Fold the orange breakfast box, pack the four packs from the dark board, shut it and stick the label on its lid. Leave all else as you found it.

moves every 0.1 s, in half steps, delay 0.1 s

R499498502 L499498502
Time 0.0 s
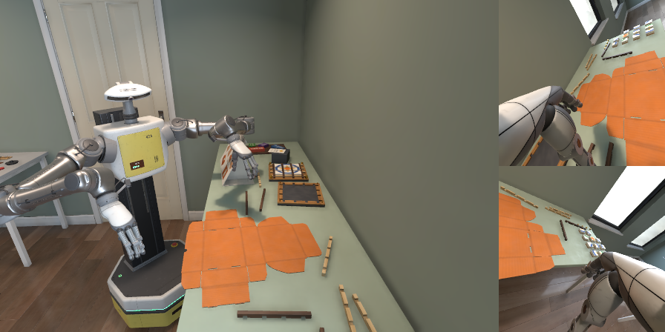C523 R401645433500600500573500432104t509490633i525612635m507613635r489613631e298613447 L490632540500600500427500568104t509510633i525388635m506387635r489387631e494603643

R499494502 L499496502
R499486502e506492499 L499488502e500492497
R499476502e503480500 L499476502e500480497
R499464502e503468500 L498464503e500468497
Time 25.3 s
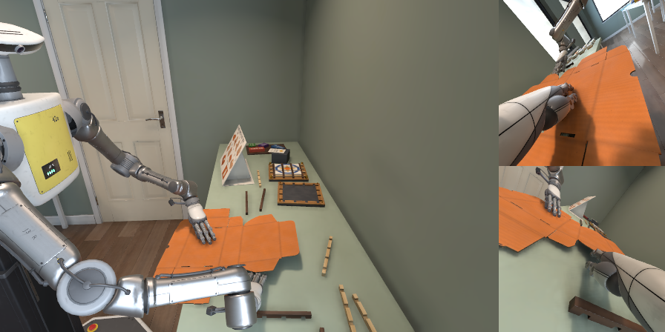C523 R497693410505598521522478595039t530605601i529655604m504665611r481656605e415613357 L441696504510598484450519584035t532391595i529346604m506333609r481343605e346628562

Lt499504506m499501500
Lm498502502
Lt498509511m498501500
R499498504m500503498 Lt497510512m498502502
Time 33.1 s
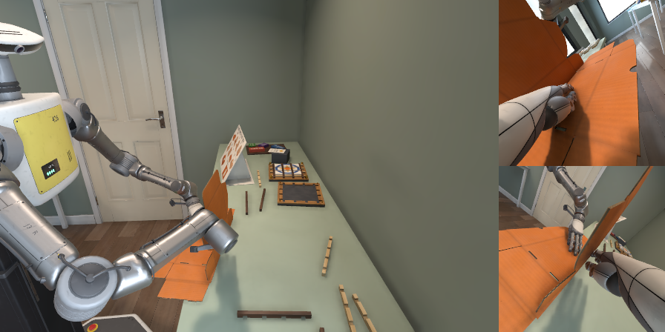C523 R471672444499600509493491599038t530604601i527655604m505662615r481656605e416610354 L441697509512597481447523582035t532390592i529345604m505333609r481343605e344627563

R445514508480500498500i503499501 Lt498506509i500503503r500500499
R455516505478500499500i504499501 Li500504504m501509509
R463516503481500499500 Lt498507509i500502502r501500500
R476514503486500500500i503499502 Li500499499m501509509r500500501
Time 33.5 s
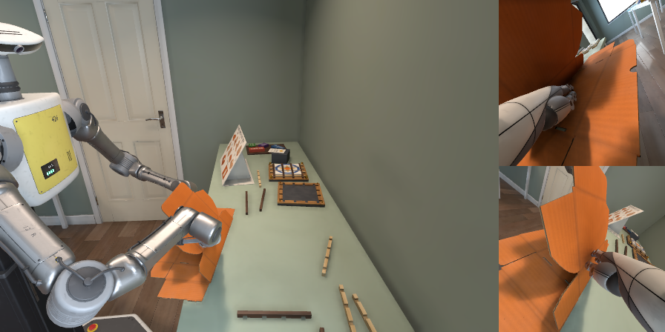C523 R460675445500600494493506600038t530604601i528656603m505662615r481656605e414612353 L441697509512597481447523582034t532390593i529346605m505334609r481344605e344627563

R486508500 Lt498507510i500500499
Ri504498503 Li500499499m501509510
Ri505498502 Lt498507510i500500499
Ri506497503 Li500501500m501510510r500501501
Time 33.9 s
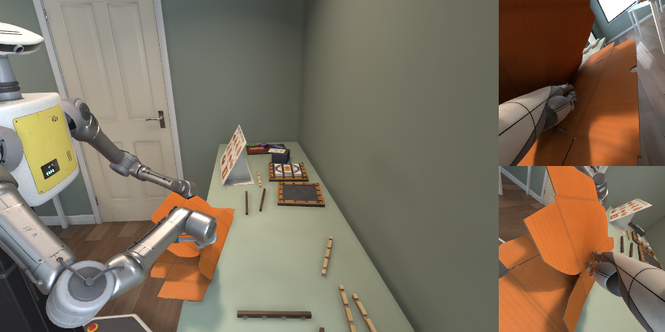C523 R458676445500600491495509599039t530604601i526657603m505662615r481656605e414612353 L441697509512597481447523582034t532389593i529345604m505334609r481343605e345627563

R513504495503500500500i507497502
R535506485512502501500i507498502 Lt497509511
R556508473513506499500i505499500 Lt497510512i500500501m501510511r500500499
R567506464508510499500i502500499 Lr500499498
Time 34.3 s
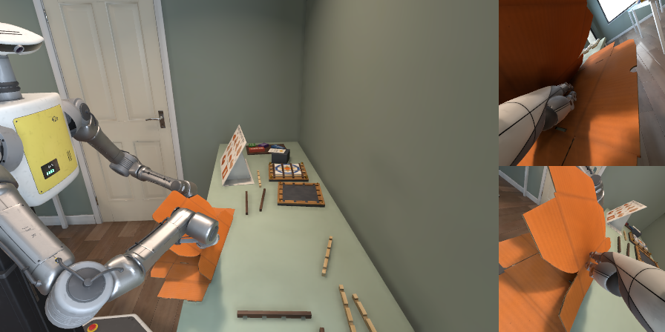C523 R460676445499600496496504600037t530604601i531653607m505662615r481656605e413612353 L441697509512597481447523582034t532390592i529346604m505334609r481343605e345627563

R562506451497514498500 Lt497510513r500500499
R547506433487516501500i501502497 Lt498507511r500500501
R526504418480518501500i500502496 Lt498507510
R506498409474520502500i498504494 Lt498508511r500501501
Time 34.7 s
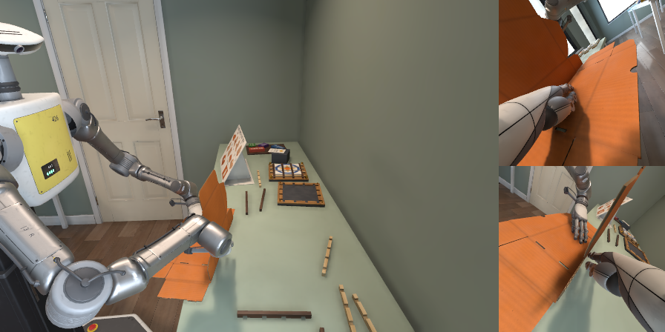C523 R473678433499600494507506600036t530604601i532651609m505662615r481656605e414609349 L441697509513597481447523582034t532390593i529345605m505334610r481343604e344627563

R483498407476522503500i497504495 Lm501510510r500500499
R469500412479522502500 Lt497509512r500500499
R455508432489520502500i499503496 Lr500500501
R440518457500518500500i500504495 Lm501511510r500500501
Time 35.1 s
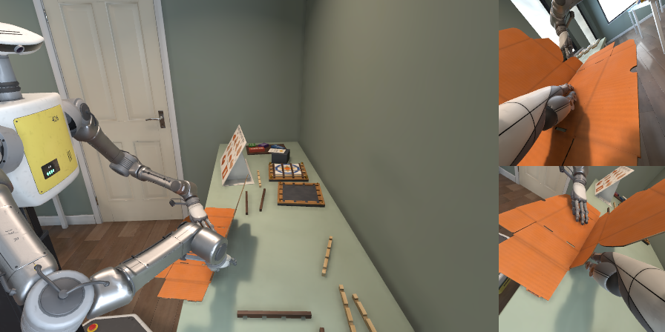C523 R469678414495598479521521595037t530604601i529652608m505662615r481656605e408607337 L441697509513597481447523582034t532390593i529345605m505334610r481343604e344627563

R432522481507514497500i500503496 Lt497510512
R435516498504510498500i500503495 Lr500499498
R446494518493506503500i501503495 Lt497509511m501511511
R455468539477502508500 Lt498508511m501510511
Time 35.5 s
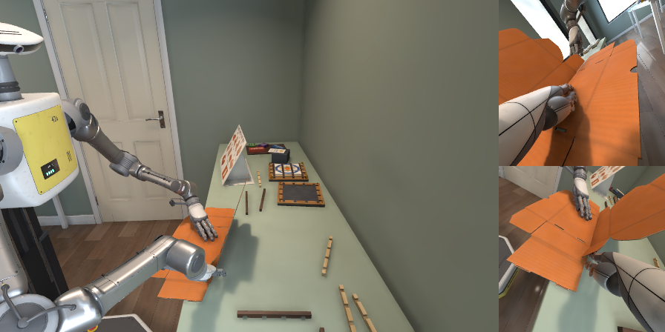C523 R457681411494598482531519593037t530604601i527653608m505662615r481656605e398612331 L441697509512597481447523582035t532391593i529345605m504335610r481344606e345627563

R456456555473500510500i502504494 Lt497509512r500499499
R453456563481500506500i502504493 Lt498507510m501511511r500499498
R449470565490500503500i502505492 Lm501511511
R454484565i503505491 Lt498507510r500499498
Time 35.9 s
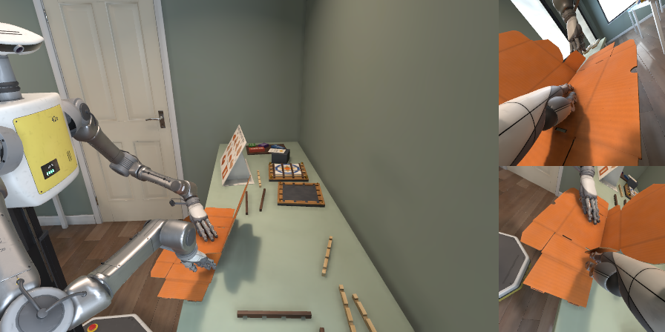C523 R447673421489594468531534589037t530604601i528654607m505662615r481656605e404613339 L441697509513597481447523582034t532391593i529345605m504334610r481344606e344627563

R467498567i502505490 Lt498505508
R483510569i502505491 Lt498506509
R505518562i499499500m501504494 Lt498505508r499498496
R524520549i499498504m501505494r500500501 Lt498507509r499498496
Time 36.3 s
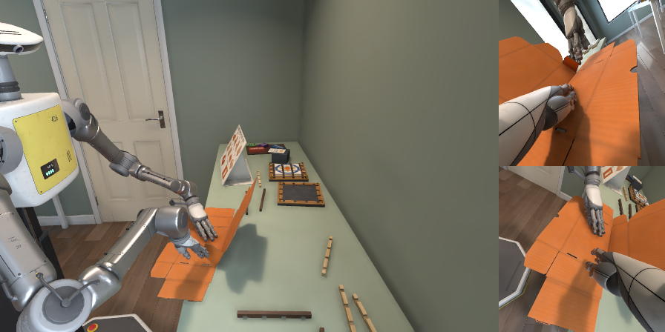C523 R441674435489594467531535589040t530604601i530659597m504662615r481656606e406618350 L441697509513597481447523582034t532390593i529345605m505334610r481344607e344627563

R535520534m500504495 Lt498506508r499498495
R534520521i499497504m500500499r500501499 Lt498507508r499497494
R525514513 Lt498508510m502511511r500497495
Rm500500499 Lt497509511r500500501
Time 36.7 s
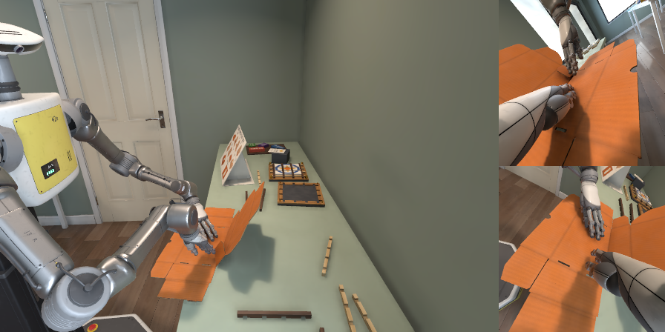C523 R447677441489594467530535589039t530604601i529656602m505662614r481656606e409618356 L441697509513597481447523582033t532389592i529345605m505334610r480343603e344627563

Rm500505494 Lt497511513r501502504
Lt497511514
Lt497509512
Rm500504495r499500499
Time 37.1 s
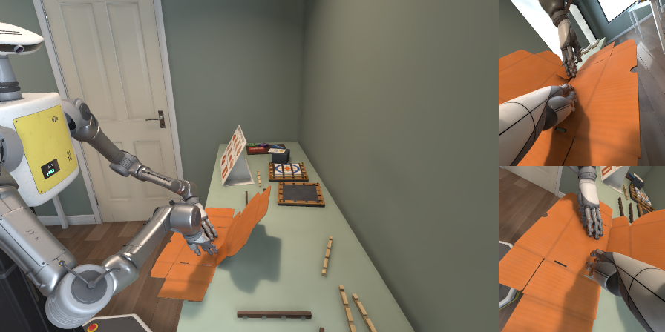C523 R449678442489594467530534589038t530604601i529655604m505662615r482657605e410618357 L441697509513597481447523582035t532391593i529345605m505334610r481343605e344627563

Lt497509512
R493494485
R483488461 Lt498508510
R474482440500498500500r498501499 Lt498509511
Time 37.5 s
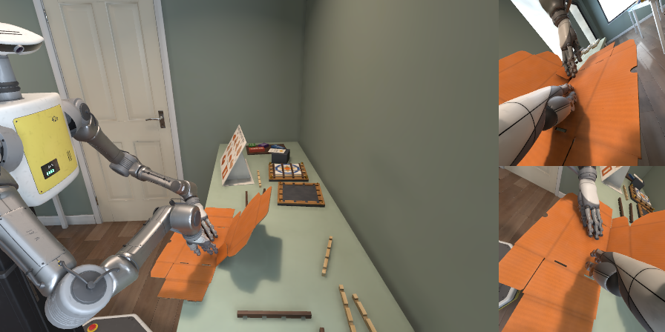C523 R448678441489594467530534589038t530604601i529655604m505662615r481657604e409618356 L441697509512597481447523582034t532390593i529345605m505334610r481343605e344627563

R468478428 Lt498508511
R461476423r499501500
R456476420r501499502
R446484437503502500500 L494500501t498506509
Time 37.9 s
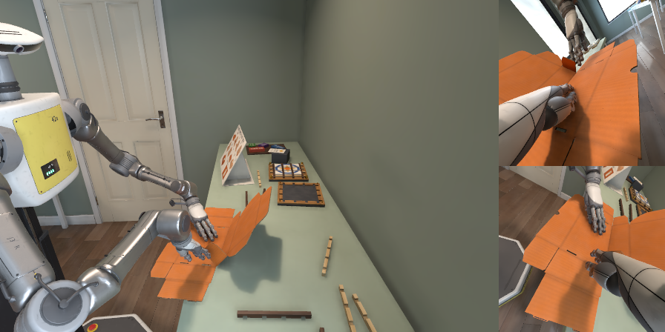C523 R442674428490594468530534589038t530604601i529655604m505662615r480658603e403616342 L441697509513597481447523582034t532391593i529345605m505334610r481343605e344627563

R436496462507504497500 L494476501
R417510495513506495500 L496460502510504507500
R395522521520508492500 L502454504508510503500
R374530536526512491500 L516464509508524503500t500499500m500499499
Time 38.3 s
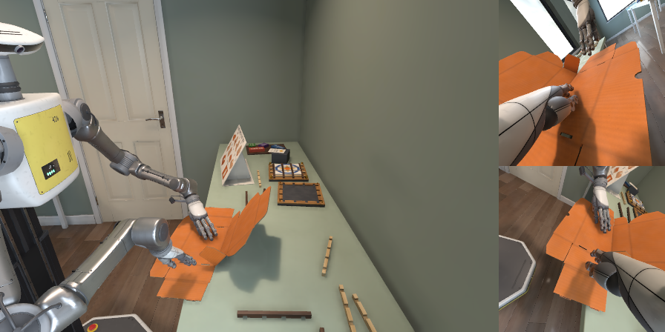C523 R427673420492596475533526591038t530604601i528655604m505662614r481657605e385619329 L441692509510598484448519583035t530396602i529345605m506344620r481343605e345625566

R366532540527512490500 L531478512508542503500m499492492
R367534543528512488500 L549486517509556504500m498491491
R367536543528512488500 L557488520509566504500m499493493
R382544546528512488500 L551488519508560503500
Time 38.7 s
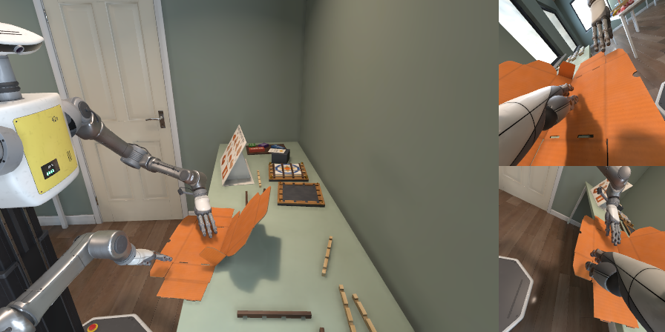C523 R401680429498600494543506590038t530604601i528655604m505662614r481657605e353630329 L448688512504599488476513596038t530395601i529345605m505336612r481343605e367617568

R401554550524512487500 L538492512506546502500
R430570561520514489500 L521510505504528501500
R456588572516516492500 L509532501502514501500
R480592574513516492500 L502546501
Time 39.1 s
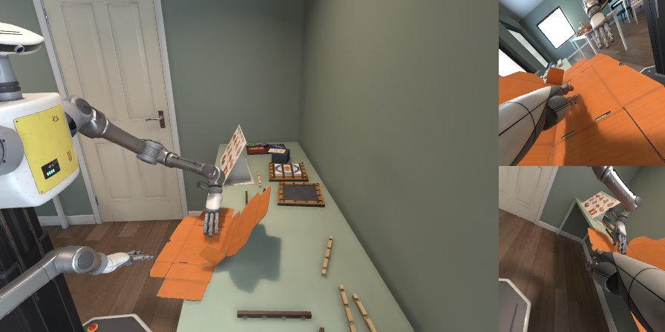C523 R384689439505599509550490586038t530604601i528655604m505662614r481657605e330634336 L455687515500600490504510599039t530395601i529345605m505334610r481343605e379613564

R493582569511514491500 L500548500
R516558558510510493500 L500534500
R541532549509506494500 Lm499501502
R560510543 L497516498t499504505m499504504
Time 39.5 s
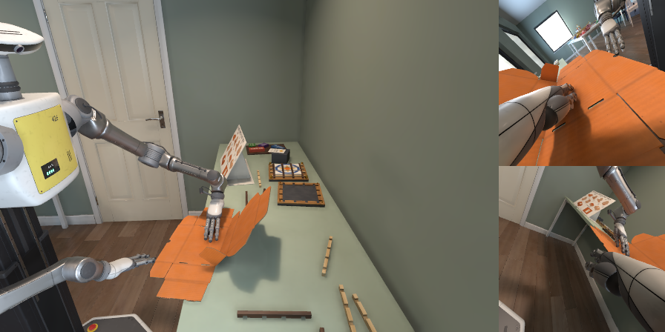C523 R384706455512598517557480579038t530604601i528655604m505662614r481657605e317641359 L456695515500599488506512599036t532390595i529344604m506331606r481342604e382616559

R562498534504500498500 Li500501501m499505505
R543480523504502498500 Lt498506508m498506506r499501501
R518458513504508498500 Lt498507509i500502502m498504505
R503440507502510497500 Lt498508510m499506508r500502502
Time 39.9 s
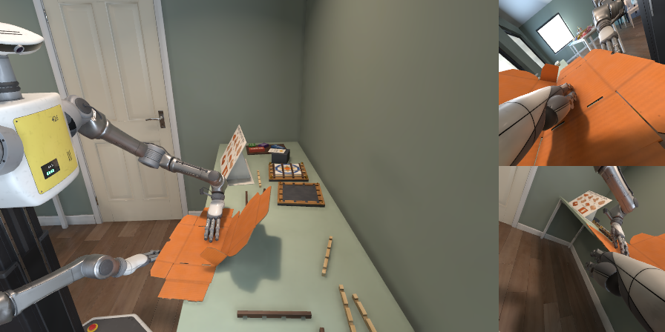C523 R394706461513597519558477578038t530604601i528655604m505662614r481656606e324643363 L456695515499599487506513599036t532390593i529344603m505331605r481342604e382616559

R504428505502510497500 L494510501510500500500t497511513i501502503m499507508r500502502
R516428502r499502497 Lt497510512m499506507r500502502
R534432497 Lt497512515i501503503m499507508r500502502
R549444493 Lt497512514i501502502r501502502
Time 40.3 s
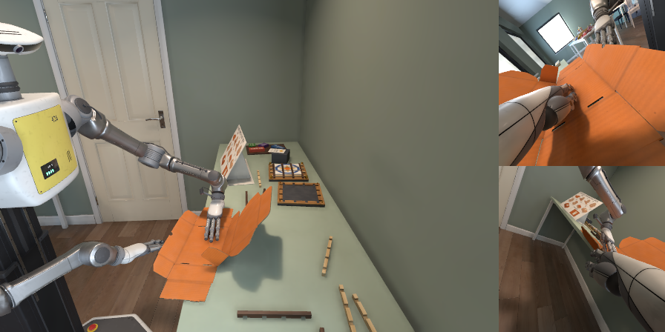C523 R397691462516597519562475574038t530604601i528655604m505662614r482653609e323643364 L456695514499599487505513599037t532391595i528344604m504332607r480343605e382616559

R560454491498502499500r498505494 Lt497512514i501502502m500507508
R567466489495502504500r496506493 Lt497512514m501507509r501502503
R568476487490500507500 Lt497512514m501508509
R564486486484500513500r494508492e598504501 Lt497512514m502508509
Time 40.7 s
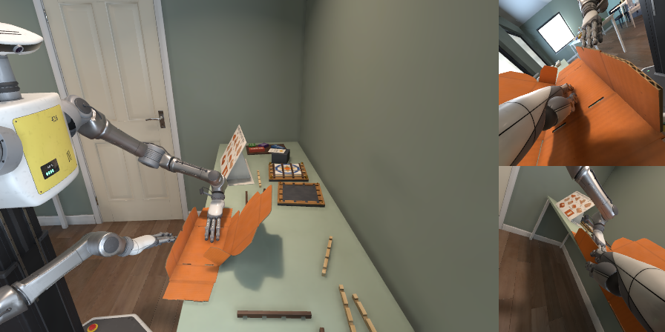C523 R407684460514597517563478574038t530604601i528655604m505662614r485651611e333645362 L456695514499599487505513599037t531392596i529345605m503333608r480344606e382616559

R554494487481502516500r493507493e594502510 Lt497512515m503507508r502501501
R542500488480502518500r493505493 Lt497513515m503508509
R533502491481502516500r492504494
R522504493487502511500r493502496 Lt496514515m504508509
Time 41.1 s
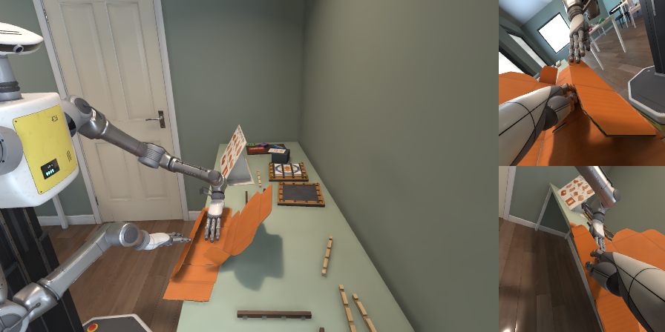C523 R417682458505600506564493577038t530604601i528655604m505662614r483659602e352645363 L456695514499599486505514599036t531392596i529346605m503333609r481344606e382616559

R511504495r493500500 Li501500500r501500500
Rm499503495 Lt496516517m505508508
Rm498504494r492499501 Lt496517518
R504506498497504505500m498504494 Li500499499r499500500
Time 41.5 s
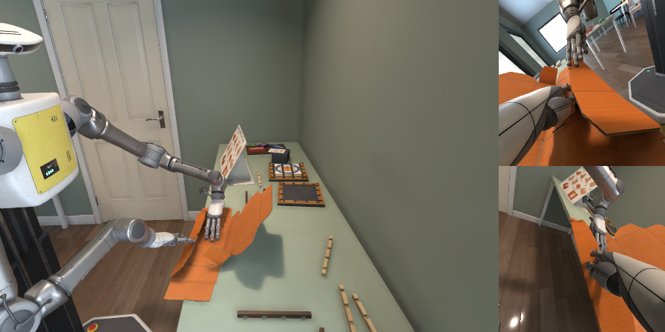C523 R419682457502600502563498577038t530604601i528655604m506663614r482660600e356645364 L456694514500599486504514599037t531393597i530346605m503333609r482344606e382616559

R500506490502500501500m498504493r491498501 Li499499499m506509509r499499499
R492506477510496493500m498504493r491498502
R475502470514494490500m499501498r492497503 Lt496515517
R452498471513494492500m501500499r495497503 L492516504t496515516m507509509
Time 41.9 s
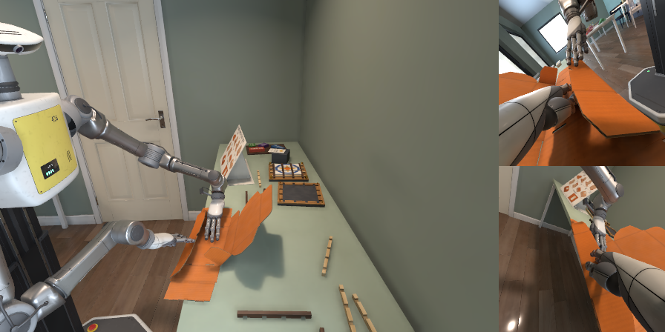C523 R419682456504600505561493579039t530604601i528655604m504664613r479660600e354644361 L456695514499599486504514599038t531394597i529345605m503334609r481343605e382616559

R434502475m501500500r497496504 Lt497513515m507509510
R425514474m501504495r498496504 Lt497511512
R431518463494496505500r499496505 Lt498508510m507509510
R446506452487490508500r500497504 Lt497511513m507510510
